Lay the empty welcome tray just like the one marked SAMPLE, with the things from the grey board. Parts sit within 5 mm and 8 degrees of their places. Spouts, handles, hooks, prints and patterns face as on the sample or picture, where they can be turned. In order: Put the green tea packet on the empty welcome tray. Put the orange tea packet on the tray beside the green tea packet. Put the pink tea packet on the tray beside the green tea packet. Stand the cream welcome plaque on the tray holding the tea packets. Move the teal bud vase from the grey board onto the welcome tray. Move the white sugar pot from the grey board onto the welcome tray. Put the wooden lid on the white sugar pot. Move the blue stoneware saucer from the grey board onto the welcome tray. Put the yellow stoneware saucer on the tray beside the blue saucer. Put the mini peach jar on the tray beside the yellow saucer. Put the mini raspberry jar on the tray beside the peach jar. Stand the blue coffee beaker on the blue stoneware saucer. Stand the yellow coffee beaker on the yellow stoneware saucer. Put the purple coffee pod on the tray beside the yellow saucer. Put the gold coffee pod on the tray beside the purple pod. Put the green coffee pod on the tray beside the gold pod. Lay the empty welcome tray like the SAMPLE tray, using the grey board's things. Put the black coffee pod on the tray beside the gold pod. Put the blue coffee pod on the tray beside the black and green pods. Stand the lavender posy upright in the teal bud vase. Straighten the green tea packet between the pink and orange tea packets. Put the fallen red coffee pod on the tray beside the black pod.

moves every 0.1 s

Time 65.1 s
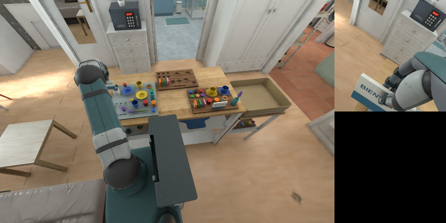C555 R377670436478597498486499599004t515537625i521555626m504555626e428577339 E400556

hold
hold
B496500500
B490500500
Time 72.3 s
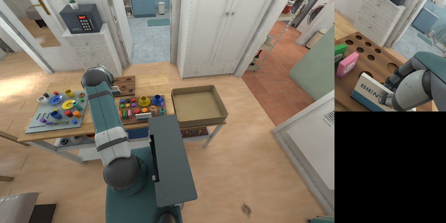C555 R381685437480598501484496599004t515537625i521556625m504555626e428585342 E400556

hold
R499508500501500500500
R499514500
R499513500
hold
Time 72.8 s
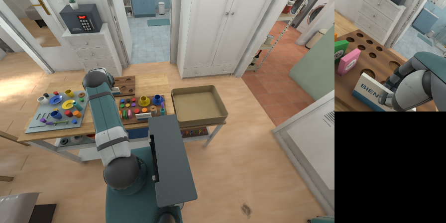C555 R381689437480598501484495599004t514537625i521556625m504555626e428588343 E400556

hold
Rt501505499m500497499
R500500500500500500500
hold
Rt501502499i500499499m500499499
Rt499500500i500499500m500501500
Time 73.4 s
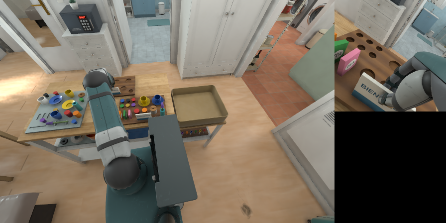C555 R381689437480598501484495599004t515536625i521556625m504555626e428588343 E400556

Rt500498500i500502500m500503500
Rt500496500i500504500m500504500
Rt500496500i500505500m500504500
Rm500504500
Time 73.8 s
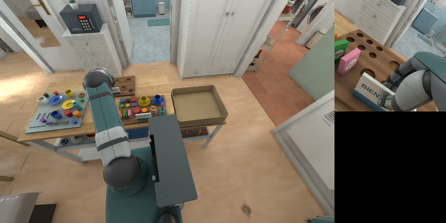C555 R381689437480598501484495599012t514533625i521560625m504560626e428588343 E400556

R500500500t500499500i500502500m500502500
hold
R500496500
R500488500t501500500
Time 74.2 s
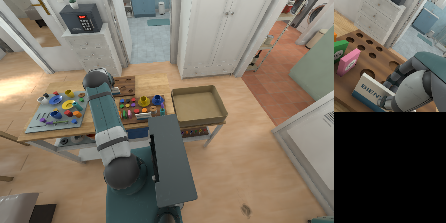C555 R381688437480598501484495599014t514532625i521561625m504561626e428587343 E400556

R499481496
R498477491500499500500
R495482479500497499500
R490489465500495498500
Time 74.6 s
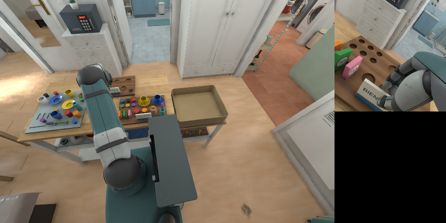C555 R379681431480598501481495598014t515532625i521561625m504561626e428580340 E400556

R487496453500493498500t500489500i500511500m500511500
R485498447500492498500t500485500i500515500m500515500
R485498444500491498500
R484498444500491498500
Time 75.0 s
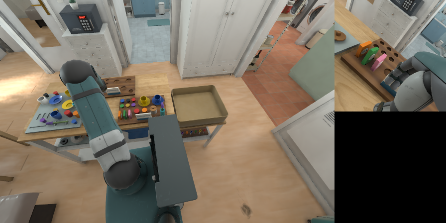C555 R374680410483599500470495595041t515519625i521575625m504575626e425568332 E400556

R484499444500490498500
R483499444500490498500
R484498444500490498500
R484498444500490498500
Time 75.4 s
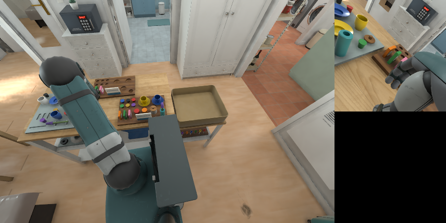C555 R368679388486599499457495590043t515518625i521576625m504576626e423559322 E400556

R484498444500489498500
R483499444500488498500
R483499443500488498500
R483498443500488499500
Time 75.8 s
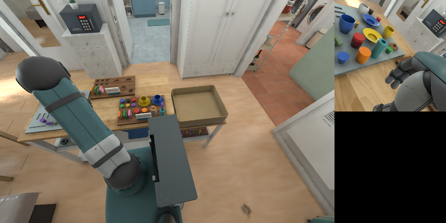C555 R362678365489599497442496582044t515518625i521576625m504576626e420553313 E400556

R484498443501487499500
R484499443501487498500
R483498443500486498500
R483498443500486498500
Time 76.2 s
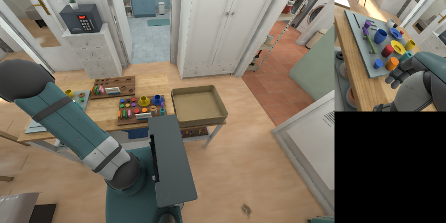C555 R356677343491600497428496569044t515518625i521576625m504576626e417549303 E400556

R483498443501486499500
R483498442501485499500
R484498442501485499500
R484499442501485499500
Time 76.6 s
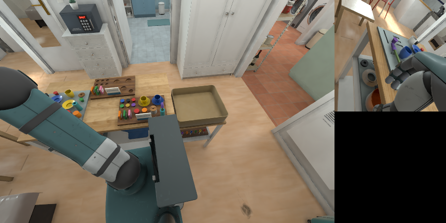C555 R350677320494600497415496552044t515518625i521576625m504576626e415547294 E400556

R484498442501484499500
R484498442501484499500
R484498442501484499500
R484498441501484499500
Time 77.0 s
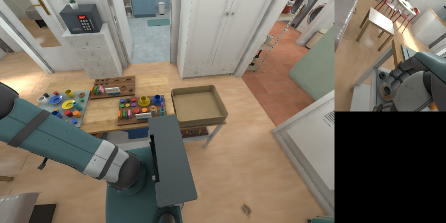C555 R345676301496600498406497534044t515518625i521576625m504576626e412545284 E400556

R483498441501484499500
R484498441501484499500
R485499443501485499500
R486499445501486499500
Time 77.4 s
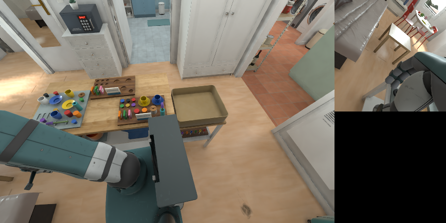C555 R338676276498600499401498510044t515518625i521576625m504576626e410546275 E400556

R488498453501488500500
R491499465501491500500
R494499479500495500500
R498500490
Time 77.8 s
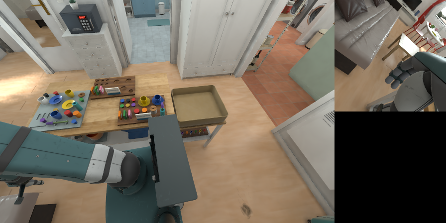C555 R335675264498600500400498499044t515518625i521576625m504576626e408546269 E400556

hold
hold
hold
B503500500
B512500500
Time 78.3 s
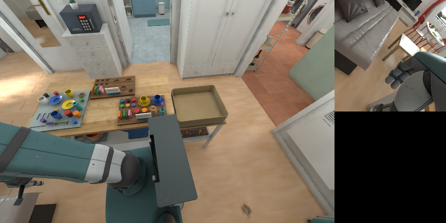C555 R335675263498600500400498499044t515518625i521576625m504576626e408546268 E400556

B525500500
B538500500
B549500500
B558500500
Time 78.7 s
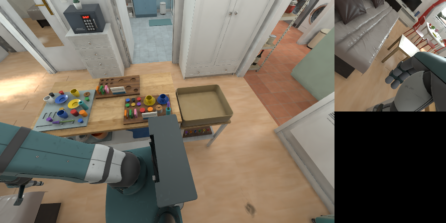C555 R335675263498600500400498499044t515518625i521576625m504576626e408546268 E400556

R499500500 B564500500
B567500500
B567500500
B565500500
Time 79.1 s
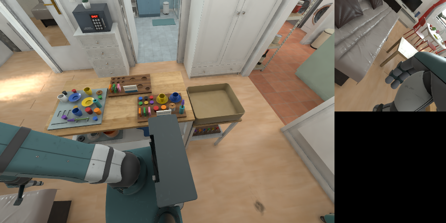C555 R335675263498600500400498499044t515518625i521576625m504576626e409546268 E400556

B560500500
B551500500
B541500500
B529500500
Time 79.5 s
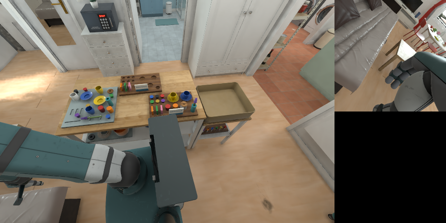C555 R335675264498600500400498499044t515518625i521576625m504576626e409546269 E400556

B516500500
B505500498
B501500492
B502500482
